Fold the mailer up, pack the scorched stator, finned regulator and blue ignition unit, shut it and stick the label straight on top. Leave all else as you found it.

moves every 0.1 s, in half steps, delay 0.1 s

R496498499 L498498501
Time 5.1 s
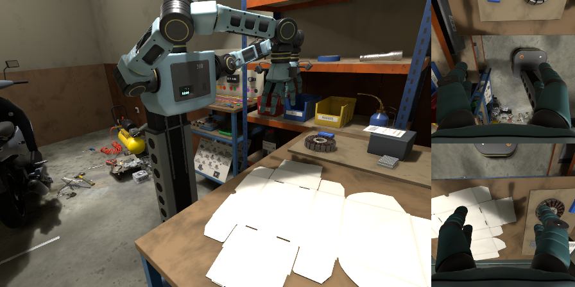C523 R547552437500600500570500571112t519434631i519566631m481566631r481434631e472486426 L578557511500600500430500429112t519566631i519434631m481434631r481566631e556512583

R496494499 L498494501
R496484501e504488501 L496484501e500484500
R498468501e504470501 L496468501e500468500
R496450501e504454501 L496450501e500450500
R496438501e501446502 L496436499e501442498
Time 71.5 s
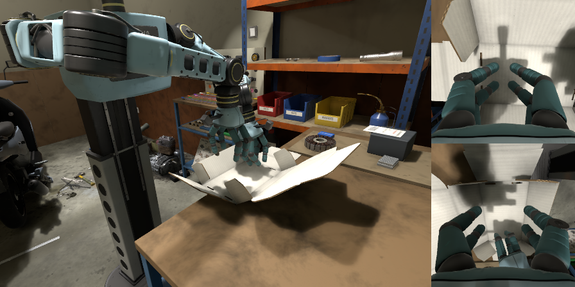C523 R504575401500600500431500573068t518457631i519542631m481542631r481458631e449502350 L529592421522595479431500428025t518522631i519481631m481481631r481520631e517534509

R514590525 L543430494
R520596531 L562448510500504500500
R527596537499498498500 L575470522
R529588536 L579484528
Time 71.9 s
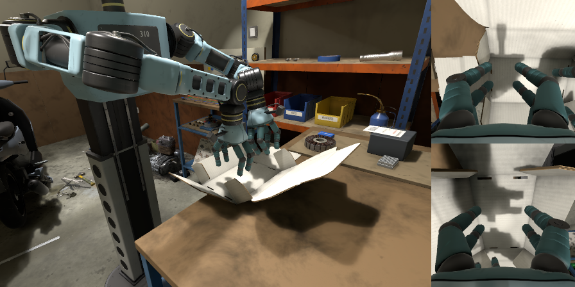C523 R507590405499600500431499572070t518457631i519543631m481543631r481457631e452509356 L537582420521595478429500429036t518526631i519474631m481474631r481526631e520530508

R523560528 L556494521
hold
R501508504
L496498499
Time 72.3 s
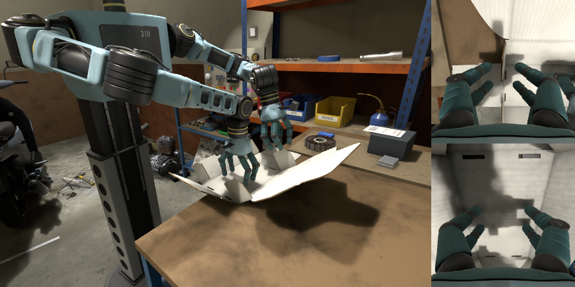C523 R511599409499600499430500572070t518457631i519543631m481543631r481457631e455516365 L546581424521595478429500430036t518526631i519474631m481474631r481526631e521527511

R496500499
hold
hold
hold
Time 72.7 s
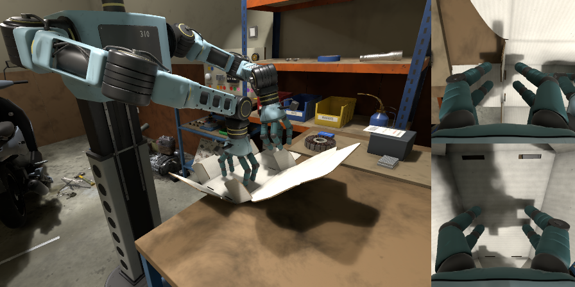C523 R511600409500600499430500572070t518457631i519543631m481543631r481457631e455516365 L546580423521595478429500430036t518526631i519474631m481474631r481526631e521527511

R498498501 L494498500
hold
hold
hold
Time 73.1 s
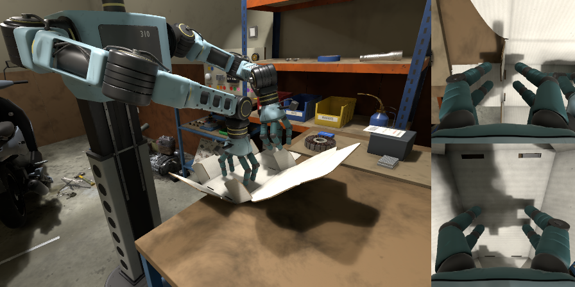C523 R511600409500600499430500572070t518457631i519543631m481543631r481457631e455516365 L546580423521595478429500430036t518526631i519474631m481474631r481526631e521527511

hold
R498506499 L496510501
R498512499 L495522503500502500500
R496518501 L494532505
R496518501 L494534505
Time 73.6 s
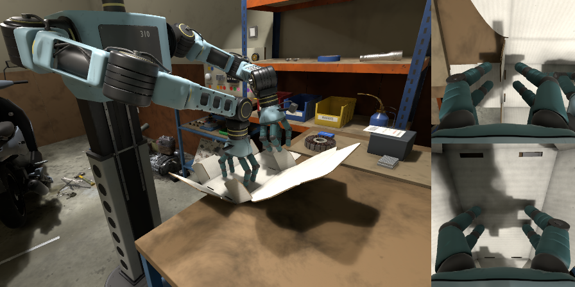C523 R511601409500600500430500572070t518457631i519543631m481543631r481457631e455517366 L546583424521595478429500430036t518526631i519474631m481474631r481526631e521527511

R496518501 L494536505
R496522499 L493534502
L496524501
Rt500501500m500501501
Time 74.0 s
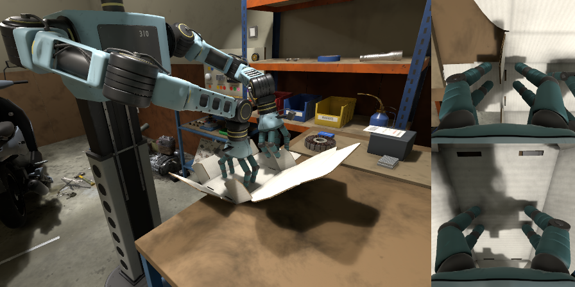C523 R511602410500600500430500572070t518456631i519542631m481542630r481457631e455517366 L545589424521595478428500430036t518526631i519474631m481474631r481526631e520529511

Ri500502501
hold
R496522499t500501500r500500501 L500500500
hold
Rt500501500i500502501m500501501 Lt500484500i500511501
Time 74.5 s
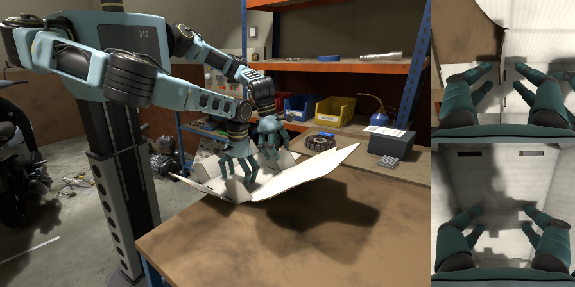C523 R511602410500600500430500572070t518457631i519542631m481543631r481457631e455518367 L545590424521595478428500430036t518526631i519474631m481474631r481526631e520529511

Lt500478498i500516497
Rt501502501 Li500517496
Rm500501501 Lt500490498i500517495
Li500513496
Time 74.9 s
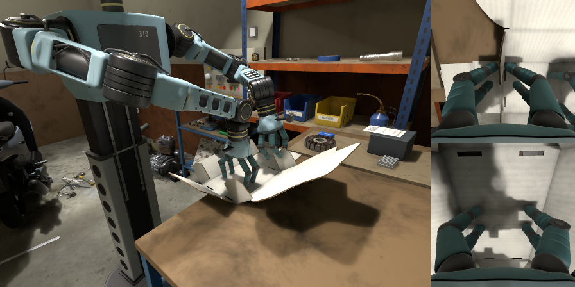C523 R511602410500600500430500572070t518457631i519542631m481543631r481457631e455518366 L545590425521595478428500430005t518508630i519487630m481474631r481526631e520529511

R496522499500500500500 Lt500497499i500515495
Ri500503501 Lt500494498i500516493
Rt500502500 Lt500491497
Lt500488495
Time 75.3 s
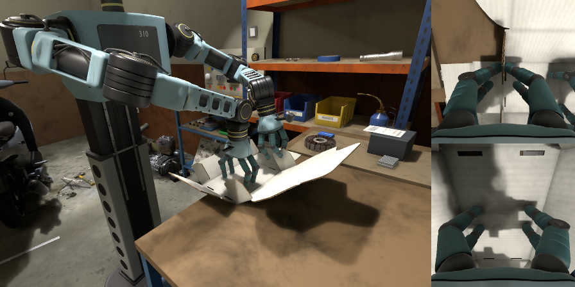C523 R511602410500600500430500571070t519457631i519543631m481543631r481457631e455518366 L545590425521595478428500430000t518507631i519493629m481474631r481526631e520529511

Rr500499500 Lt500485493
Rm500501501 Lt501483491
hold
hold
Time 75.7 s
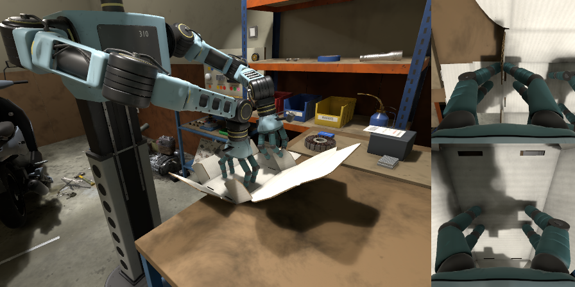C523 R511602410500600500430500571070t519457631i519543631m481543631r481458631e455518366 L545590425521595478428500430000t519505630i519492630m481474631r481526631e520529511

hold
Rr500498501
L502500499
hold
hold
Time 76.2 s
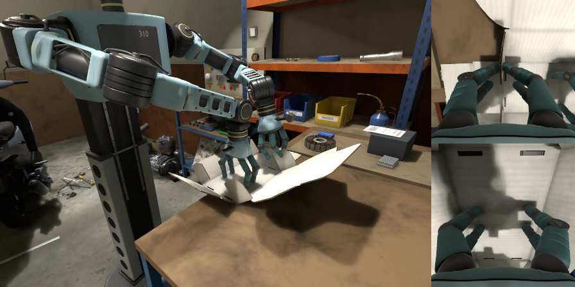C523 R511602410500600501430500571070t519457631i519543631m481543632r481457631e455518366 L545590425521595478428500430000t519505630i519491630m481474631r481526631e520529511

Rm500501500 L502500499
Rt499501501
hold
Rr500498500
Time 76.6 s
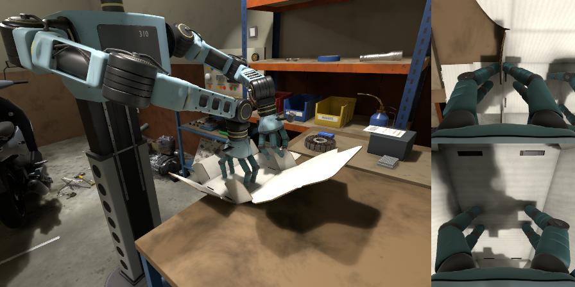C523 R511602410500600500430500571070t519457631i519543631m481543631r481457631e455518366 L545590424521595478428500430000t519504630i519491630m481474631r481526631e520529511

R492524491 L494500492
R483524478500498500500 L485500481500498500500
R475524465r500498500 L477500470500496500500
R468524453500496500500t500501500i500503500m500501500 L471500462
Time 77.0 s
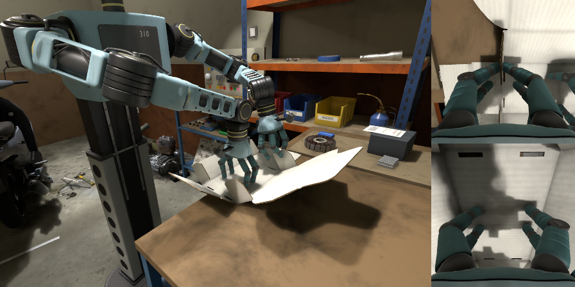C523 R510602409500600500430500571071t518457631i519544631m481544631r481456631e455517366 L544590423521595478429500430000t519504630i519491630m481474631r481526631e520530510

R465524448500496500500i500500501m500499500r500501500e481496459 L469500457501496498500
R465524448500496500500t501505500i500491500m500492500r500507500 L469500457501496498500
R469522456t501509500i500483500m500485500r500514500 L477500466
Rt501510499i500480499m500483499r500516499 L485498479500498500500
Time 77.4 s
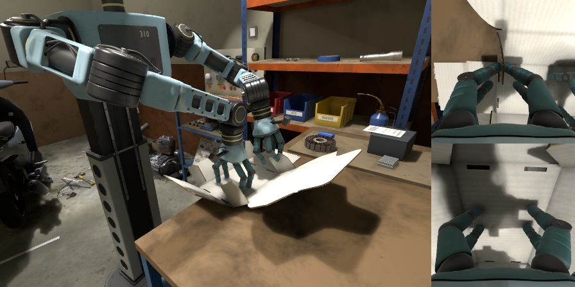C523 R506602403501600500428500570074t518458631i519548631m481544631r481457631e452515358 L540590418522595479430500428000t519504630i519491630m481474631r481526631e520533505

Rt501505500i500485500m500489500r500510500
Rt500501500i500492500m500495500r500505500
Rt500497501i500495501m500500501r500501501
Ri500497501m500502501r500499501
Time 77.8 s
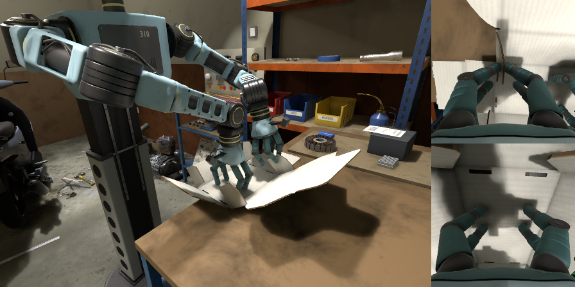C523 R505602400501600500428500569061t518464630i519540630m481536630r481463631e450515356 L538590415522595479431500428000t519505630i519491630m481474631r481526631e520534502

Rt500496501i500499501m500503501r500498501 L496498499
Rt500495500m500504500r500497500 L489500509500506500500
L481504522500512500500
Ri500500501m500505500 L474508530
Rr500496501 L471514533
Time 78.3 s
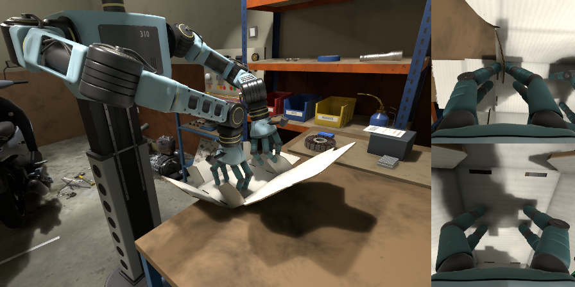C523 R505602400500600500428500569061t518463630i519540631m481536630r481463631e450515356 L537590417522595479429500429000t519505630i519491630m481474631r481526631e520534504

R492522491i500501501 L472520531500502500500
Rt500496501 L474524530
L476528526
L480530525
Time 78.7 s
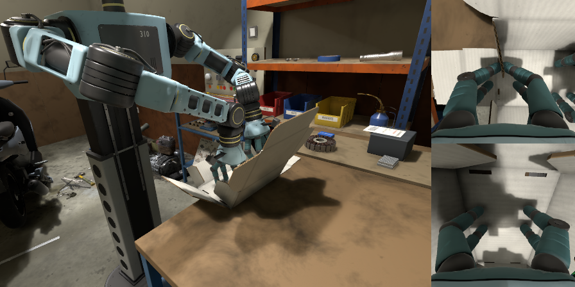C523 R505602400500600500428500569063t518461631i519540631m481539631r481463631e450515356 L533593422522595477427500432000t520504630i519491630m481474631r481526631e518533510

Rr500496500 L485524516
hold
hold
hold
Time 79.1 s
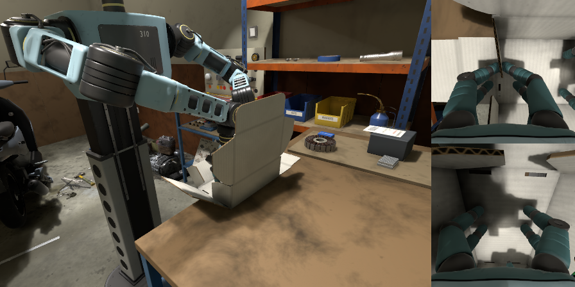C523 R505602400500600500428500569064t518461631i519540631m481540631r481462631e450515356 L530596426522595477427500432000t520503629i519490630m481474631r481526631e517532513

hold
Rt500507500i500490500m500490500r500509500 L501504502
R492518491t500513499i500481498m500481498r500518498 L504504507
R492498491t500519497i500472495m500471495r500527495 L507504510
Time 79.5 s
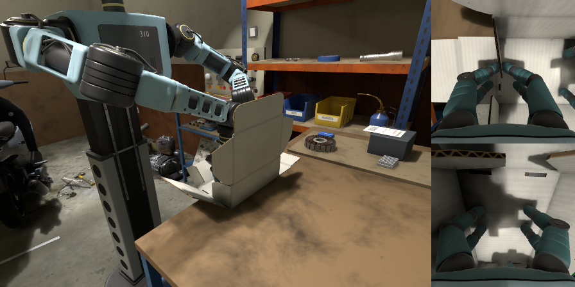C523 R505602400500600500428500569063t518461631i519540631m481539630r481462631e451515356 L530597426522595477427500432000t520503629i519490630m481474631r481526631e517532513

R493474496m500475495 L507504510
R491446508t500505500i500489499m500492499r500508499
R490426520t500486502i500518503m500519503r500481503 L503504505
R485422531i500521504m500522504r500478504
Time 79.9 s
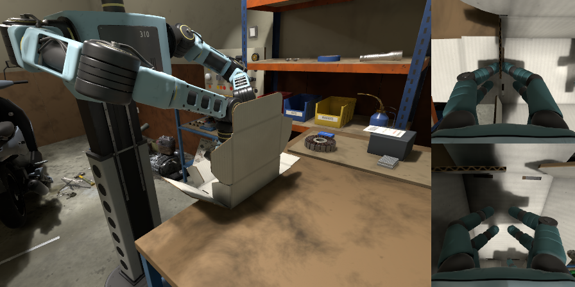C523 R503597400500600500428500569024t518477629i519517627m481516627r481484628e450512354 L532597427521595477427500432000t520503629i519490630m481474631r481526631e517531515

R486442525
R491468516m500508501
hold
hold
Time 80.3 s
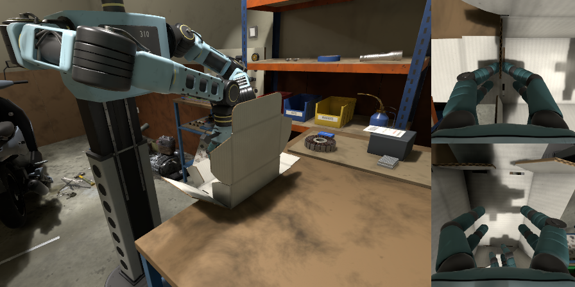C523 R502588403501600500428501569057t518463631i519536631m481536631r481464631e450507353 L532597427522595477427500432000t520503629i519490630m481474631r481526631e517531515

hold
L498498499500500500500
hold
hold
hold
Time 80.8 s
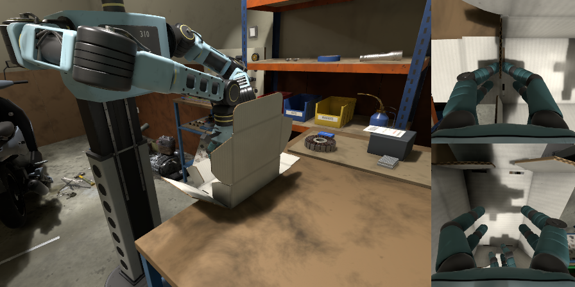C523 R502588404500600500428500569058t518463631i519537631m481537631r481463631e451507353 L532597427522595477427500432000t520503629i519490630m481474631r481526631e517531515

hold
R492490514500488494500 L498504501
R487482530499476489500 L498506501501498502500
R482476541500466485500
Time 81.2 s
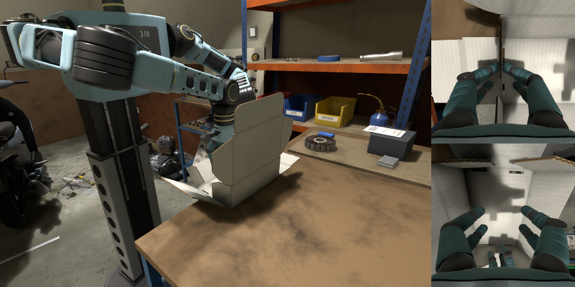C523 R502587405502600500426502567058t518463631i519537631m481537631r481463631e450507353 L532597427522595477427500432000t520503629i519490630m481474631r481526631e517531515

R480476546500462485500
R479484556499450481500
R476490568499440477500
R473498578500430473500
